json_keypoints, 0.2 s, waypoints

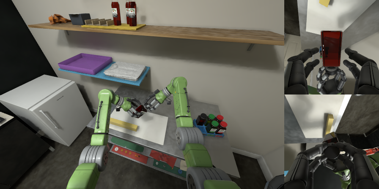R 628 -58 290, -2 71 -71, -98 11 13, 20, tips 19 -17 146, 18 19 146, -18 21 146, -18 -19 146. L 622 8 258, 16 -72 -68, 99 13 11, 67, tips 19 42 147, 18 -41 147, -18 -42 147, -18 42 147. Base. Camera 122 -2 822, 76 -2 -65, -3 -100 0
{"right": {"points": [630.2, -142.6, 375.4, 647.6, -60.2, 287.7, 608.4, -55.8, 293.1], "thumb": [18.7, -16.7, 145.6], "index": [18.4, 19.1, 145.6], "middle": [-18.4, 21.0, 146.4], "ring": [-18.4, -19.3, 146.3]}, "left": {"points": [602.1, 94.0, 339.3, 664.8, 13.2, 262.9, 578.7, 2.3, 253.6], "thumb": [18.6, 41.9, 146.5], "index": [18.4, -41.5, 146.7], "middle": [-18.4, -42.1, 146.5], "ring": [-18.4, 41.6, 146.6]}, "base": [0.0, 0.0, 0.000]}

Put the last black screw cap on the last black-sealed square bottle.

{"right": {"points": [629.5, -143.8, 376.4, 640.0, -60.2, 290.0, 614.7, -57.4, 293.5], "thumb": [17.2, -0.6, 138.6], "index": [21.4, -2.6, 136.6], "middle": [-16.4, -3.1, 136.1], "ring": [-15.4, 2.7, 137.0]}, "left": {"points": [603.2, 80.5, 326.5, 666.9, 0.1, 250.3, 580.5, -11.4, 240.6], "thumb": [18.6, 42.1, 146.5], "index": [18.4, -41.8, 146.7], "middle": [-18.4, -42.1, 146.6], "ring": [-18.4, 41.9, 146.6]}, "base": [0.9, 0.1, 0.000]}
